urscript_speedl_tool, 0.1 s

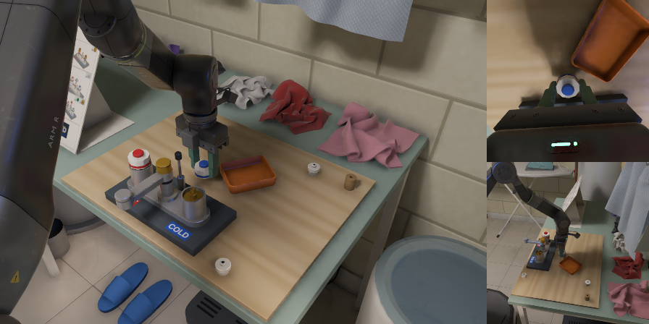R -84 570 715, 0 100 0, 79 0 -62, 43. Base. Camera 619, 0 61 79, 100 -1 0

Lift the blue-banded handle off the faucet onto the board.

speedl(in_tool([-0.008, -0.006, 0.044, 0.00, 0.00, 0.00]), a=5)
rq_move(192)
set_base([0.000, 0.000, 0.00])
